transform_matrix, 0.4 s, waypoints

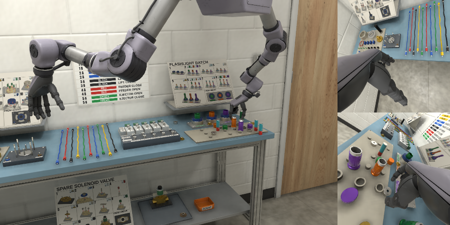R 208 -518 908, 0 1 -100, 77 64 1, 32, tips 15 14 124, 23 79 126, 5 43 74, -11 40 66, -27 38 59. L 492 451 1141, -37 -5 -93, -93 -7 37, 96, tips 15 12 123, 26 -105 124, 5 -106 125, -16 -106 122, -40 -102 103. Base. Camera -441 945 1402, 60 -75 -28, -79 -61 -3
right matrix: -0.644 0.765 0.003 0.208 0.765 0.644 0.007 -0.518 0.004 0.007 -1.000 0.908; gripper: 0.032; thumb: 0.015 0.014 0.124; index: 0.023 0.079 0.126; middle: 0.005 0.043 0.074; ring: -0.011 0.040 0.066; little: -0.027 0.038 0.059
left matrix: 0.086 -0.926 -0.367 0.492 -0.996 -0.074 -0.047 0.451 0.017 0.369 -0.929 1.141; gripper: 0.096; thumb: 0.015 0.012 0.123; index: 0.026 -0.105 0.124; middle: 0.005 -0.106 0.125; ring: -0.016 -0.106 0.122; little: -0.040 -0.102 0.103
base: 0.000 0.000 0.000

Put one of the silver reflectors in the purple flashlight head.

right matrix: -0.643 0.766 -0.006 0.207 0.766 0.643 0.000 -0.520 0.004 -0.005 -1.000 0.887; gripper: 0.022; thumb: 0.015 0.021 0.124; index: 0.023 0.071 0.126; ring: -0.011 0.040 0.065; little: -0.027 0.037 0.059
left matrix: 0.086 -0.926 -0.367 0.491 -0.996 -0.074 -0.047 0.451 0.017 0.369 -0.929 1.141
